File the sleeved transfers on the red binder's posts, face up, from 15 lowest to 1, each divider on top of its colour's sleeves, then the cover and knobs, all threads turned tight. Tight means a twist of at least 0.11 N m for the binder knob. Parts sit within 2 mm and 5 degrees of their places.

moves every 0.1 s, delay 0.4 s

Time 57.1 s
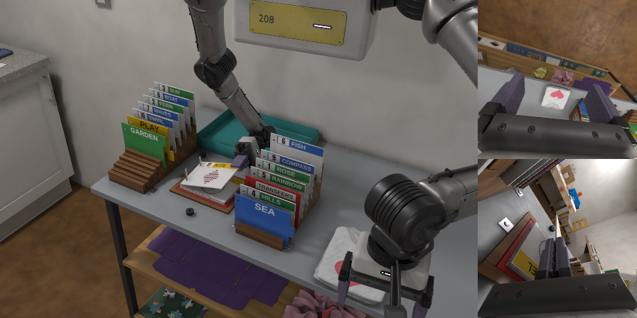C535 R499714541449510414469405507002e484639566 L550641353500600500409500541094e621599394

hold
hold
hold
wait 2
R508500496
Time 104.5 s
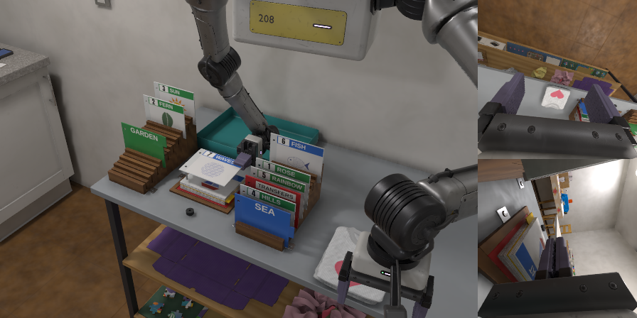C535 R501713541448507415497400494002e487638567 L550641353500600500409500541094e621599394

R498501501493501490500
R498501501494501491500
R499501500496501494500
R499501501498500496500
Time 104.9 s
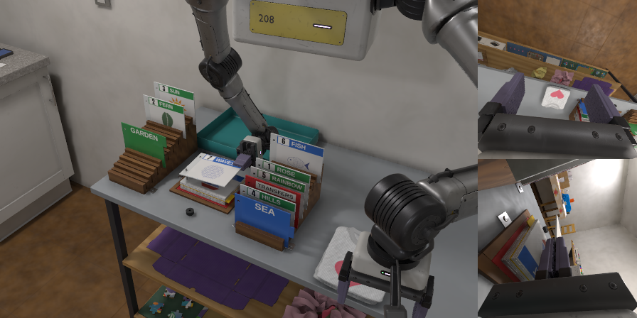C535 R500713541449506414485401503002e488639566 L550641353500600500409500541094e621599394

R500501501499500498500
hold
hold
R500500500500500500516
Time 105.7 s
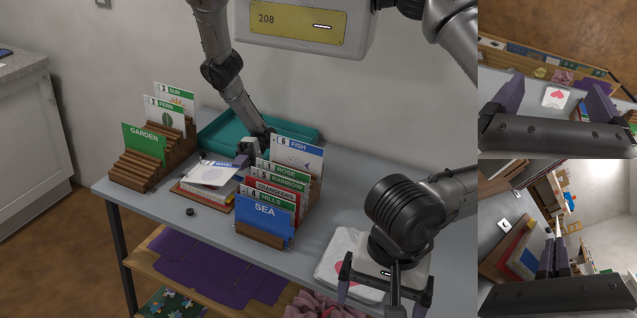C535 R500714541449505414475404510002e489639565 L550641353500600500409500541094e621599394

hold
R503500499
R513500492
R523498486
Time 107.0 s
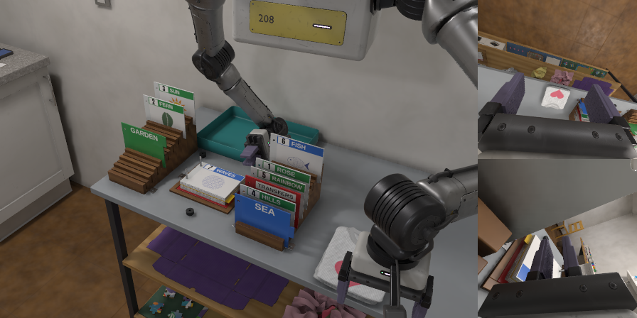C535 R507701536449511415472404504018e477632577 L550641353500600500409500541094e621599394

R507473496514498494500
R510476496516497494500e483486509
R513478496517497493500e487489506
R517481495517497493500
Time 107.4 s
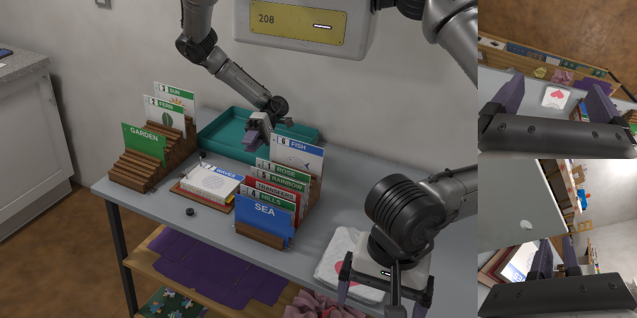C535 R508688535453528417466407488018e466623585 L550641353500600500409500541094e621599394

R521484495517497493500
R524488494517497492500
R526490494517498492500
R528493493518498493500
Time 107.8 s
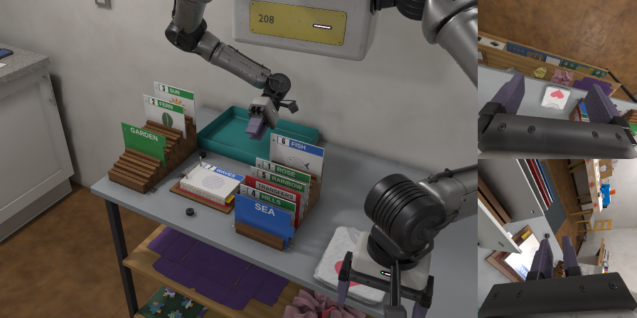C535 R513678533460552425458416465018e461617589 L550641353500600500409500541094e621599394

R530495494518497493500
R531498493518497492500
R531501493517497493500e528510496
R531503492517497493500e529512493
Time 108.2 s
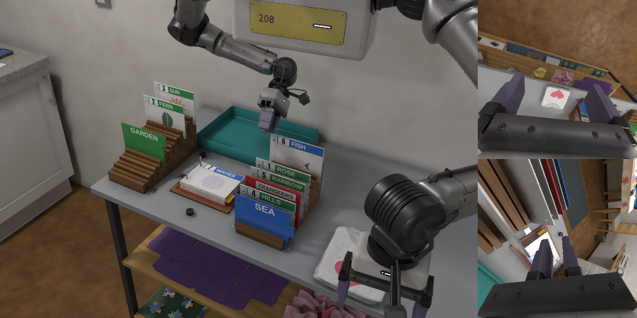C535 R523673531470574439450434444018e467616591 L550641353500600500409500541094e621599394

R530504491517498493500e531512491
R529507491516498493500
R528510491515498494500
R525512491513498494500
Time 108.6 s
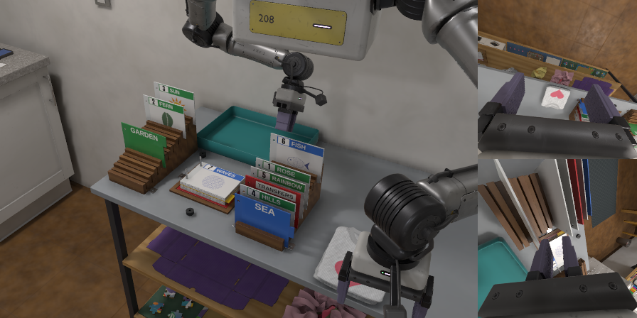C535 R537673527481590460447456427018e479620590 L550641353500600500409500541094e621599394

R523514490512498494500
R519516490511498496500
R516518491510499496500
R513517493508499497500
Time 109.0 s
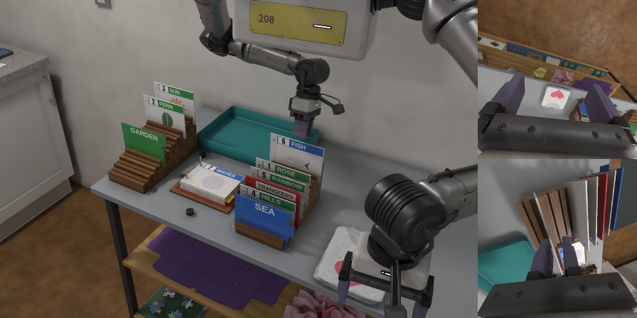C535 R549676523491598481446479418018e492624585 L550641353500600500409500541094e621599394

R509514494506499498500
R505509496
R502503499501500499500
hold
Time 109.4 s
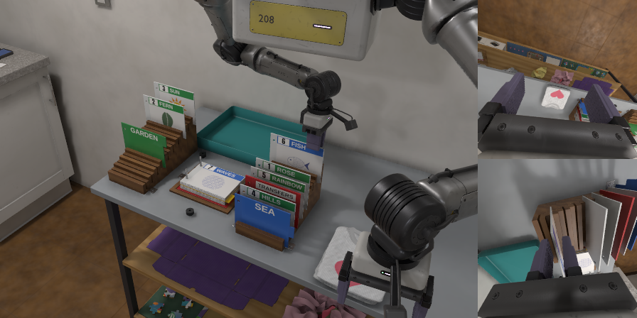C535 R557683519498600496447496415018e501629578 L550641353500600500409500541094e621599394

hold
hold
hold
R500500500500500500482
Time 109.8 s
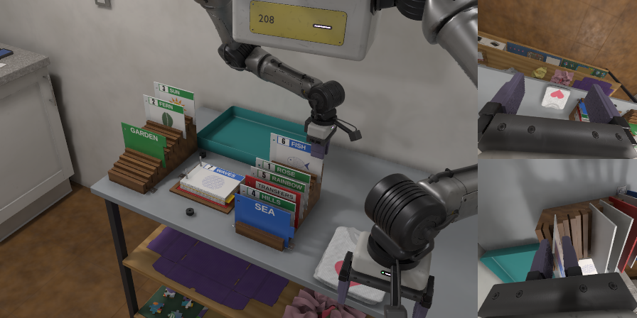C535 R558686518500600500448500415018e502630576 L550641353500600500409500541094e621599394

hold
hold
hold
hold
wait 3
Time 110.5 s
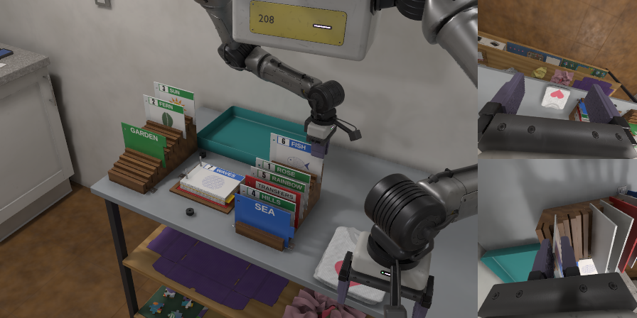C535 R558686518500600500448500415006e502630576 L550641353500600500409500541094e621599394

R499490500
R499472500
R496462500497500502500
R491463502493500505500
R484470505488500507500
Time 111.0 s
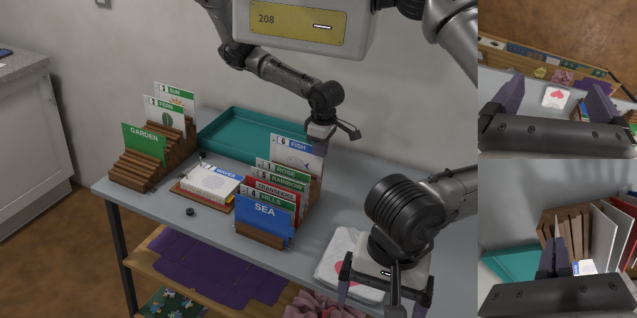C535 R559686518500600501448501415002e502629576 L550641353500600500409500541094e621599394

R477475507485500509500
R472481508484500510500
R469486509483500510500e465493512
R467492510483500510500e460494510
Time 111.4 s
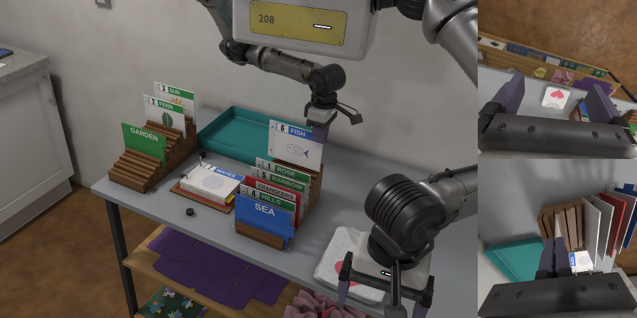C535 R556671519496600494448493415002e500625582 L550641353500600500409500541094e621599394

R464497511483500510500e459493508
R463502513483500511500e459492506
R463507514483500511500
R463513514483500510500
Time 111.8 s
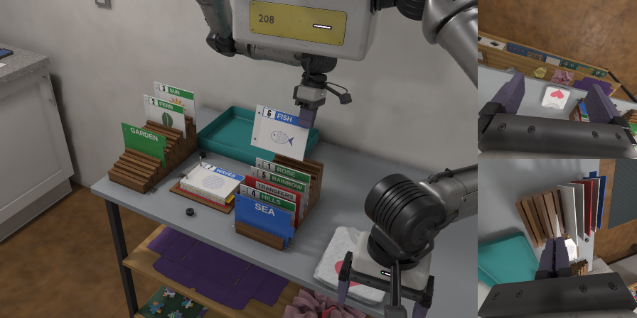C535 R544663522482594470451465420002e486622588 L550641353500600500409500541094e621599394

R464519514483500510500
R466526513483500511500
R469531513483500511500
R471536512483500510500
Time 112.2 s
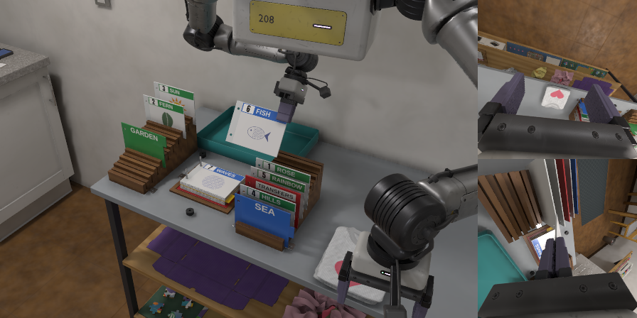C535 R528665528468580448459439432002e469619590 L550641353500600500409500541094e621599394

R474540511483500510500e499514486
R478543510483501510500e508519484
R481544509483501510500
R484543508484500509500
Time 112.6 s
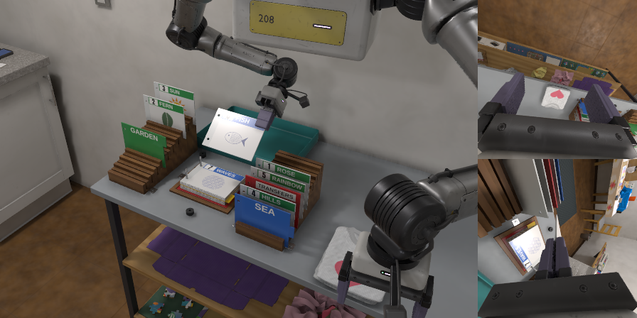C535 R514676534458558430470419450002e461619587 L550641353500600500409500541094e621599394

R486541507485500509500
R489537505486500509500
R493532504489501508500
R495524502493501505500
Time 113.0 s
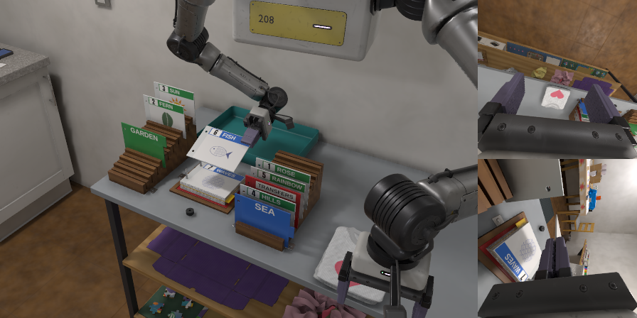C535 R505695538450531419484405473002e468628580 L550641353500600500409500541094e621599394

R498516501497500502500
R499509501
hold
hold
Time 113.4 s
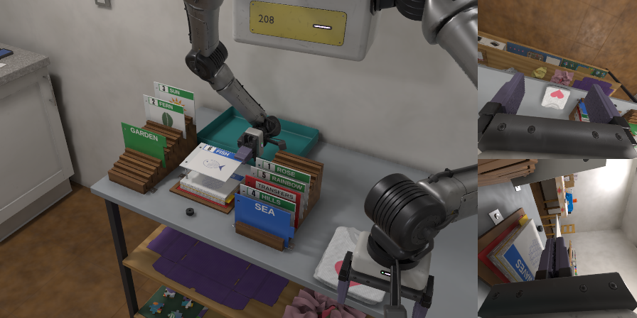C535 R501709540448509415496400493002e483637569 L550641353500600500409500541094e621599394

hold
hold
R500501500497501497500
R500502500495501493500
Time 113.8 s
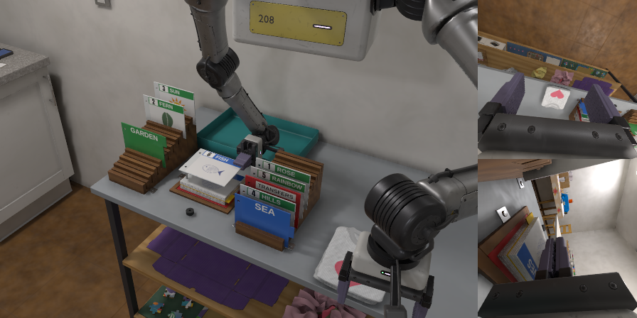C535 R501713540448507415497400494002e486638567 L550641353500600500409500541094e621599394

R500503500493501491500
R499503501492501489500
R498503501493501490500
R498503502494501492500
hold
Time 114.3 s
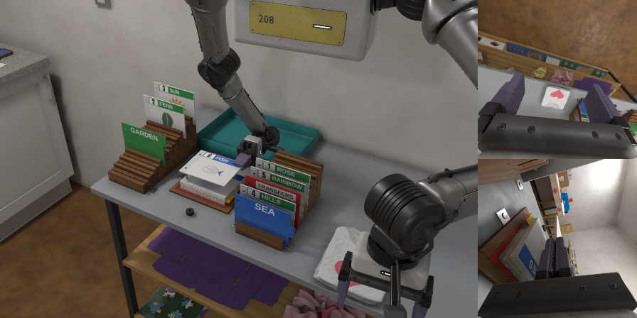C535 R501713540448506415490400499002e488639565 L550641353500600500409500541094e621599394

R500500501499501499500
hold
hold
R501500501500500500516
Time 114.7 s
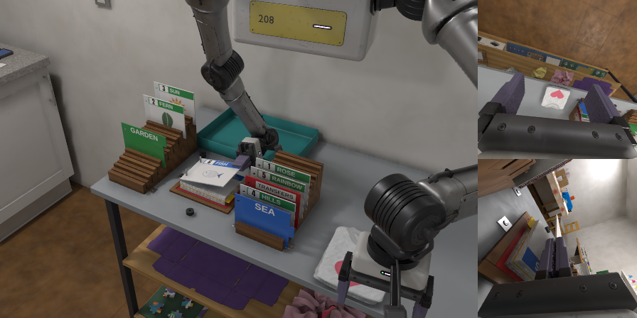C535 R500714541448503415478403509002e491640563 L550641353500600500409500541094e621599394

hold
hold
R500500500
hold
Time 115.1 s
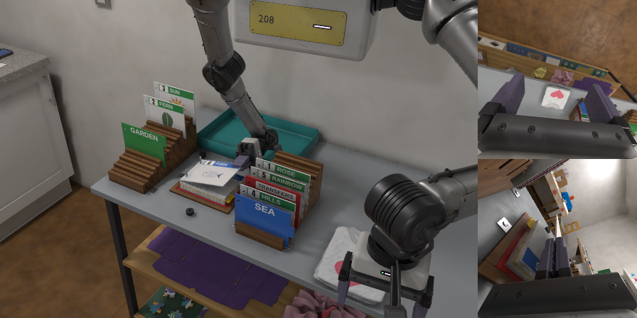C535 R500714541448503415478403510002e491640563 L550641353500600500409500541094e621599394

hold
R502500499
R513500492
R524499486
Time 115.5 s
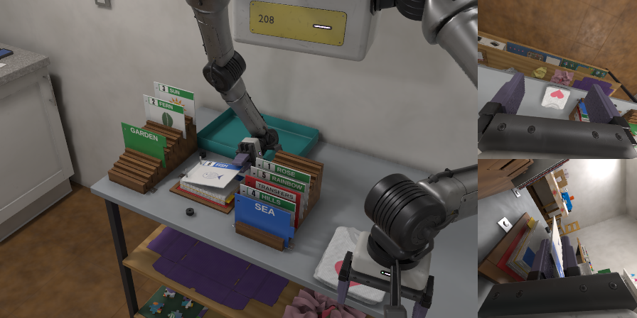C535 R500714541448503415478403510018e491640563 L550641353500600500409500541094e621599394

R521489488
R509478495501500499500e477488525
R499471499503499499500e468480537
R499468496505499498500e467478536
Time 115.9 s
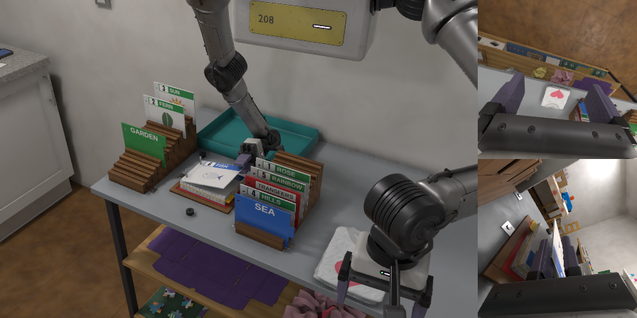C535 R505714538448503415478403510018e494641561 L550641353500600500409500541094e621599394

R501467490508499497500
R501468488510498496500
R503469485512497495500
R505470482514497494500
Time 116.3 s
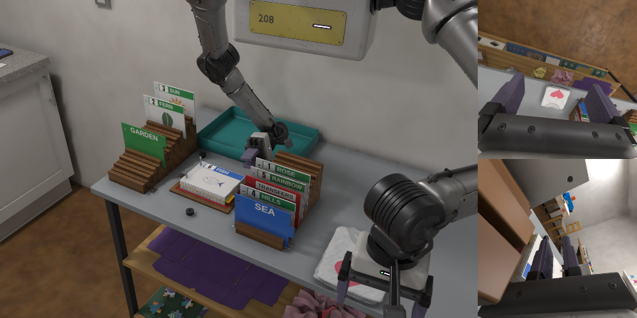C535 R507703536448508415476403506018e483634574 L550641353500600500409500541094e621599394

R506473478515497493500
R507476475516497493500
R508481472517498493500
R508485469518498492500
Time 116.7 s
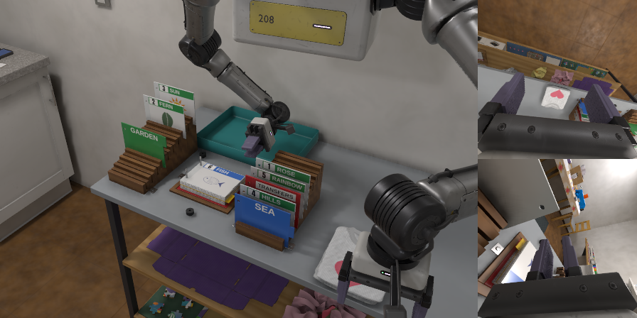C535 R509690529452527417468406488018e470626583 L550641353500600500409500541094e621599394

R508490466518498492500
R509494465518497492500
R510499463517497492500
R510502463517497492500e514519482
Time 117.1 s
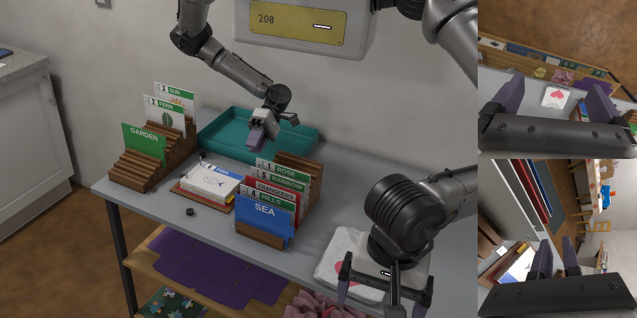C535 R512682517459553426459416464018e466622586 L550641353500600500409500541094e621599394

R510506462518497492500e517523476
R511509463518497493500e520525472
R512512465518498492500e521526468
R512515467518498492500
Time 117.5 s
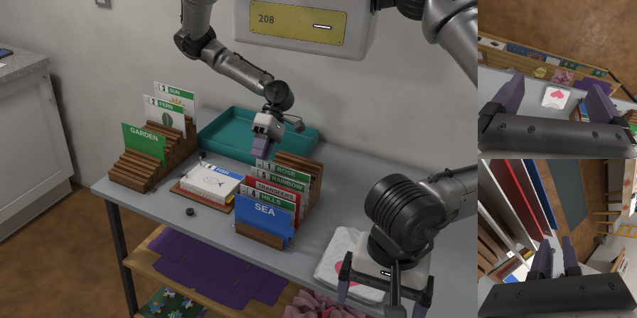C535 R515681502469575441451434443018e470627582 L550641353500600500409500541094e621599394

R512517470518497492500
R514520473518497492500
R514522478517498493500
R515524482515498493500
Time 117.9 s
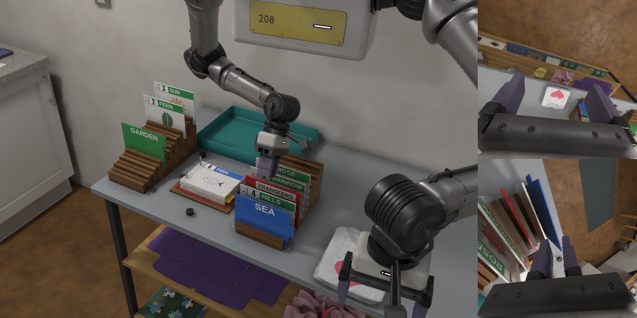C535 R520686486481590462447458427018e479637569 L550641353500600500409500541094e621599394

R514526487513498494500
R514527491512498495500
R512526494510499496500
R509522496507499497500
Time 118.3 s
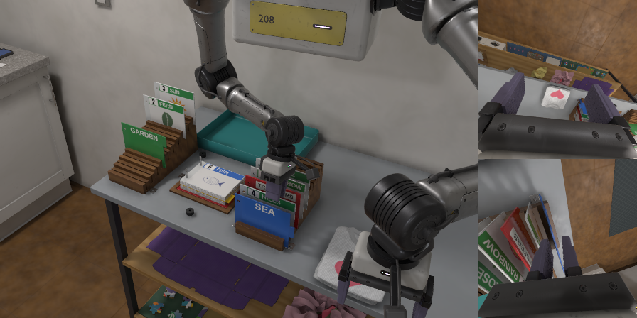C535 R526695476492598484447483417018e487645553 L550641353500600500409500541094e621599394

R505513499504500498500
hold
hold
hold
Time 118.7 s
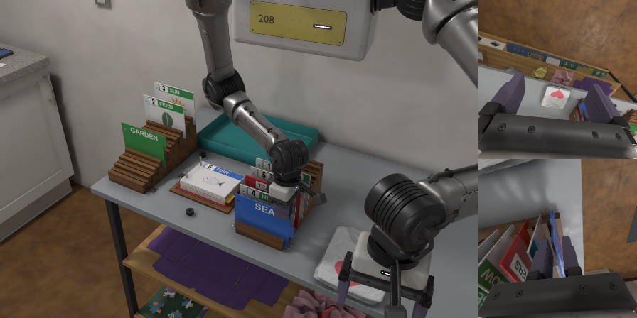C535 R531706473499600499448499415018e491647544 L550641353500600500409500541094e621599394

hold
hold
R499500500
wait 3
R500500499500500500482
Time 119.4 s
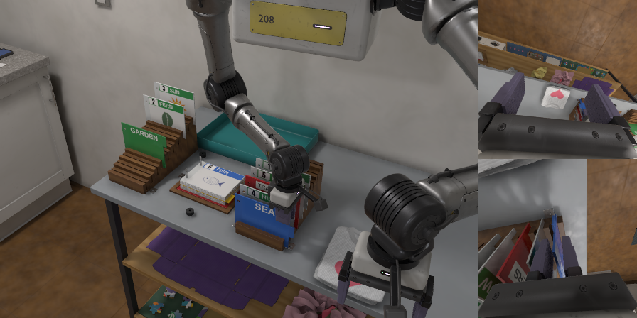C535 R531707473500600500448500415018e492648543 L550641353500600500409500541094e621599394

hold
hold
hold
hold
hold
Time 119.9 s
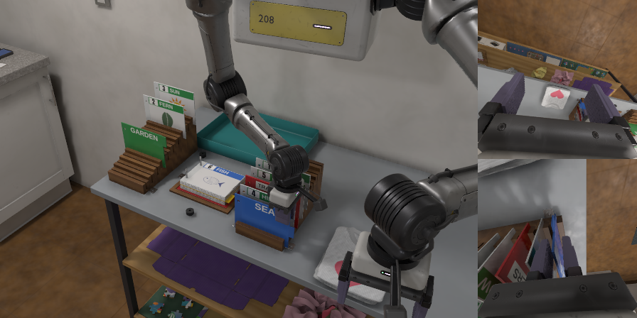C535 R531707473500600500448500415018e492648543 L550641353500600500409500541094e621599394

R499490499
R499473499
R497462501498500501500
R493462505494500503500
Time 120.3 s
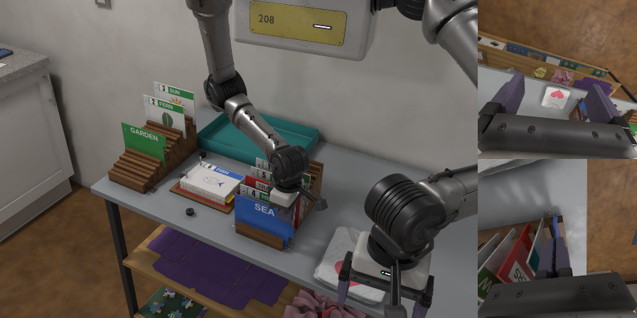C535 R531707473500600501448501415002e492648543 L550641353500600500409500541094e621599394

R489468511491500505500
R485472516489500507500
R482477518487500508500
R480481521485500509500
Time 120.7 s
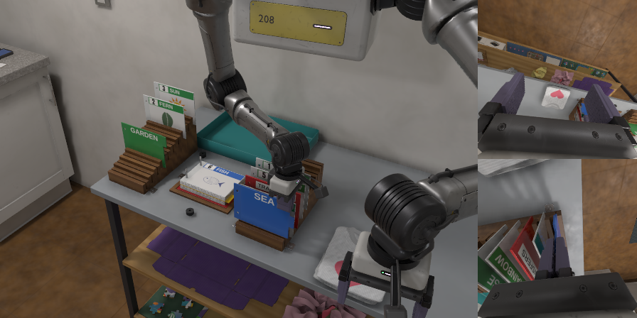C535 R530694474498600497448496415002e491647547 L550641353500600500409500541094e621599394

R477486525484500510500
R476490527483500510500
R475493528483500511500
R476496530483500511500
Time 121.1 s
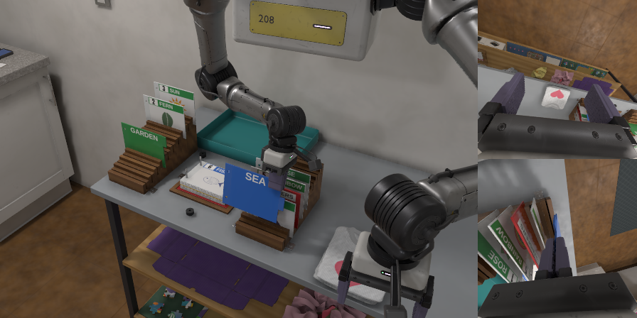C535 R522683481487597478449475417002e482643559 L550641353500600500409500541094e621599394

R477499532483500510500
R477503533483500510500
R479507534483500510500e475478518
R481510535483500510500e480482512
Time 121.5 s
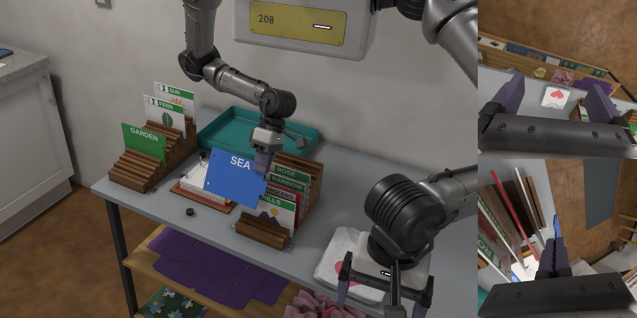C535 R512680494473585456456448427002e469633574 L550641353500600500409500541094e621599394

R484514535483500510500e488487509
R487518535483500511500e497494505
R491522535483500511500
R494525534483500510500
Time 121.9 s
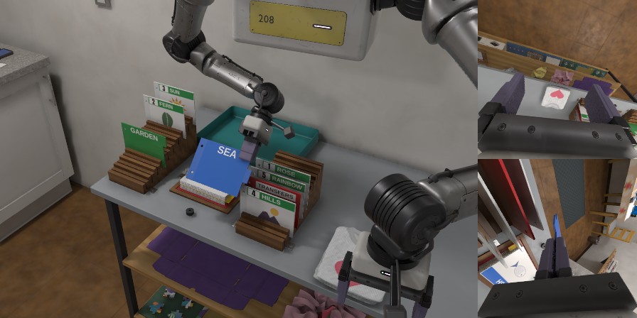C535 R504683508461567436465426443002e459624582 L550641353500600500409500541094e621599394

R496527532483501509500
R499528530484501509500
R501529528486500509500
R502529525488500508500
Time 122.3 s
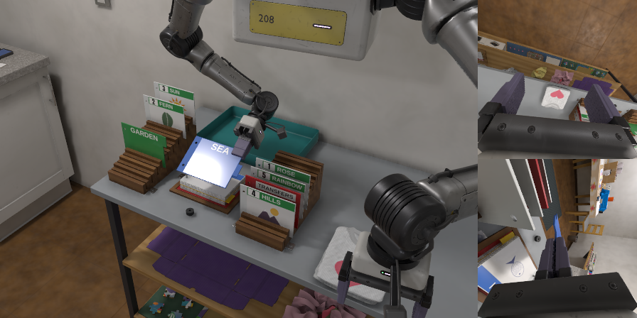C535 R499692523453542422479409464002e460623583 L550641353500600500409500541094e621599394

R502527521489501507500
R502523517491501505500
R501519510495501503500
R500514504
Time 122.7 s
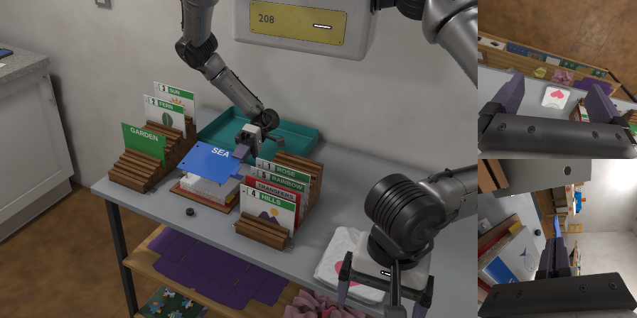C535 R500704536449517416491402485002e474631578 L550641353500600500409500541094e621599394

R499508500
R500503500
R500501501500500501500
hold
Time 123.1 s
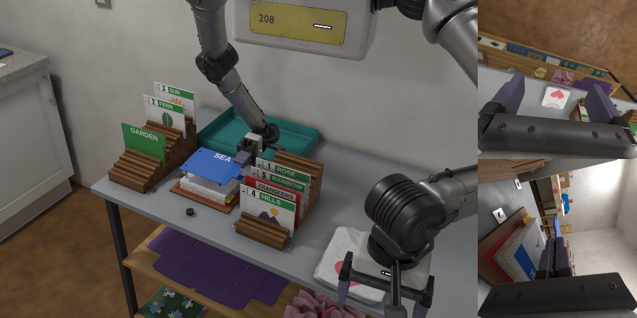C535 R501712540448507415496400494002e487637569 L550641353500600500409500541094e621599394

hold
hold
R499501500
R499502500499499499500
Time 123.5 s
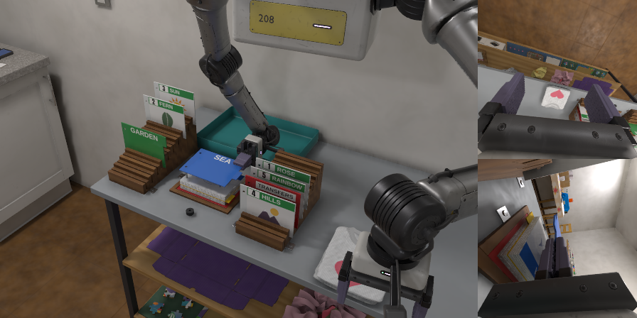C535 R501713541448507415497400494002e488637568 L550641353500600500409500541094e621599394

R499501500497500497500
R499500500495501494500
R499500500493501491500
R498501500492500490500
R498502501493500491500
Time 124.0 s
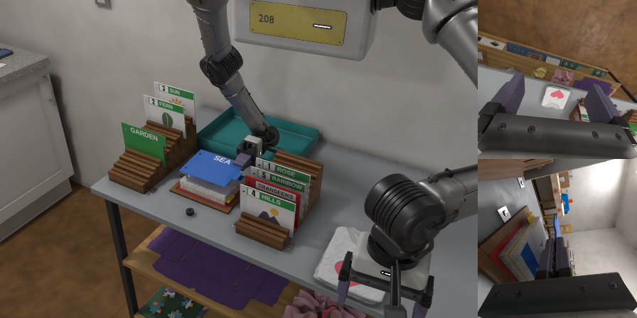C535 R500713541448506415495400496002e489638567 L550641353500600500409500541094e621599394

R499501501494501493500
R499500501496500496500
R499500501499500498500
R500500500
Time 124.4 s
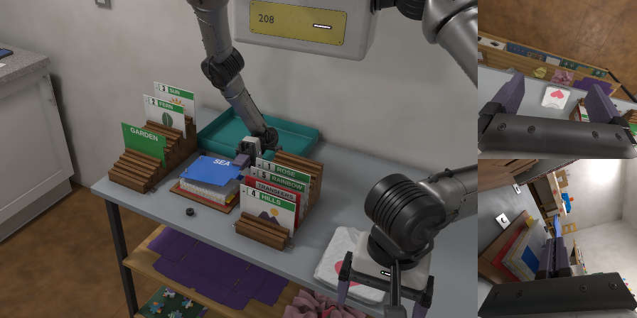C535 R500714541448504414482402507002e490639566 L550641353500600500409500541094e621599394

hold
R500500500500500500516
hold
hold
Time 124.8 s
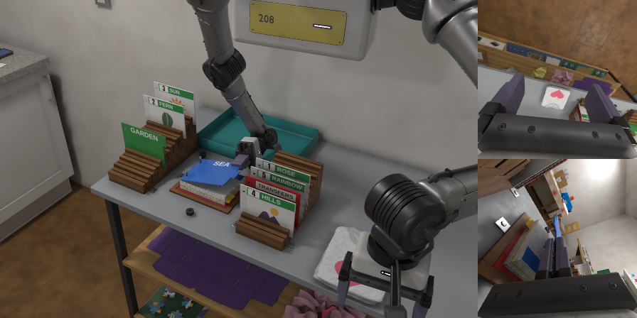C535 R499714541448503415478403510002e491639565 L550641353500600500409500541094e621599394

hold
hold
hold
R502500499
R514500492
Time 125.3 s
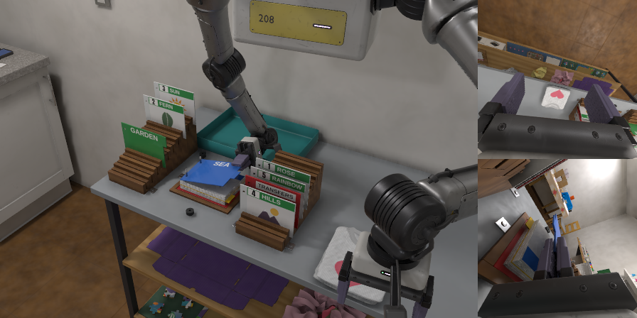C535 R500714541448503415477403510014e491639565 L550641353500600500409500541094e621599394

R525499485
R522489487
R509478494
R499472499503499499500
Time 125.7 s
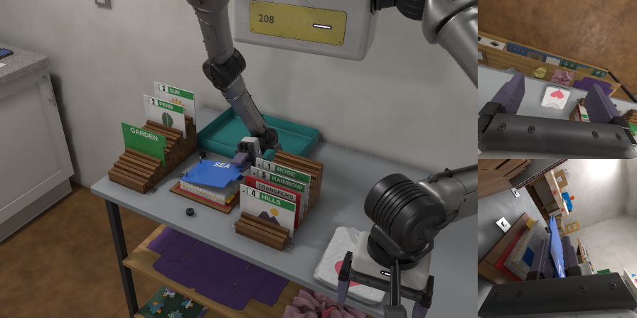C535 R501714540448503414478403510018e492639565 L550641353500600500409500541094e621599394

R500472496506499498500
R502473492508499497500
R503475489510498496500
R505476487512497495500
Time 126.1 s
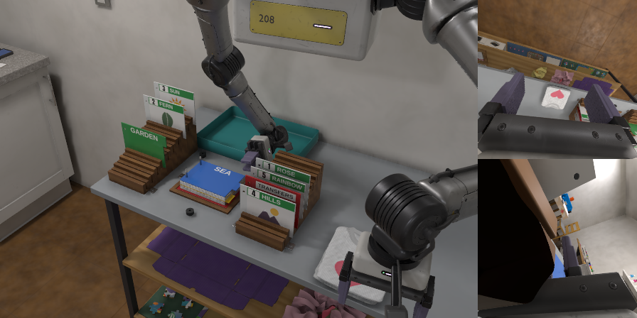C535 R507706536448505415477403508018e486636571 L550641353500600500409500541094e621599394

R508477485514498494500
R511480482515498493500
R512482480516497493500
R513483479517497493500
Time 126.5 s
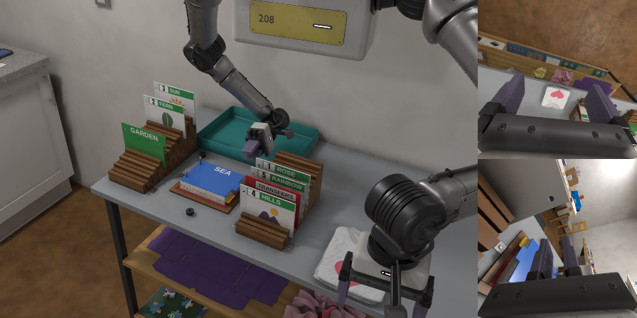C535 R508695532451521415471405493018e473629580 L550641353500600500409500541094e621599394

R515485478517498492500
R516487477517498492500e501499501
R516490476518497492500
R517492475518497492500
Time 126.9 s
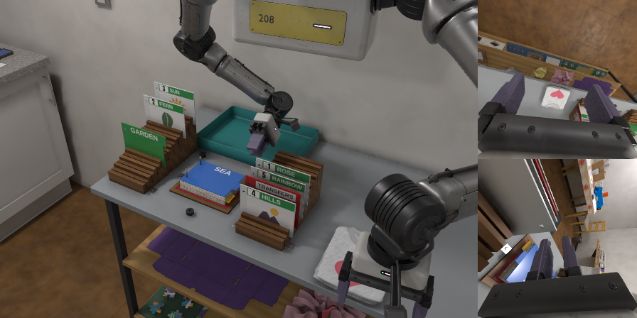C535 R513687523457546422462413470018e468624585 L550641353500600500409500541094e621599394

R518495475518497492500
R519498476518497492500
R518500477518498492500
R519502478518498493500
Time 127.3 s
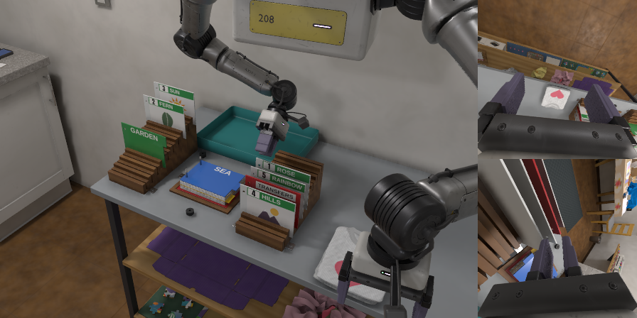C535 R520683513467570436453429447018e470624585 L550641353500600500409500541094e621599394

R519505479518497493500e523518479
R518508481518497492500e522519476
R517511484517498492500e522517476
R518514487516498493500
